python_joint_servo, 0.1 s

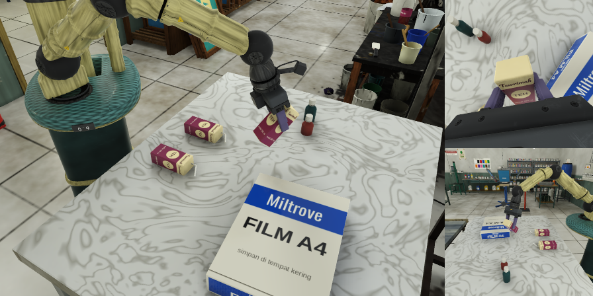R joints -35 49 36 77 -20 44 -25, 397 552 164, -2 35 -94, 100 7 0, 52. Torso joints 741. Camera 1077 217 679, -75 20 -63, 26 97 0
arm.servo_j([-0.602, 0.854, 0.630, 1.347, -0.351, 0.769, -0.439])
arm.gripper.move(0.052)
torso.move(0.741)

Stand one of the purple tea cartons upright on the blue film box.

arm.servo_j([-0.502, 0.885, 0.656, 1.341, -0.309, 0.598, -0.445])
arm.gripper.move(0.042)
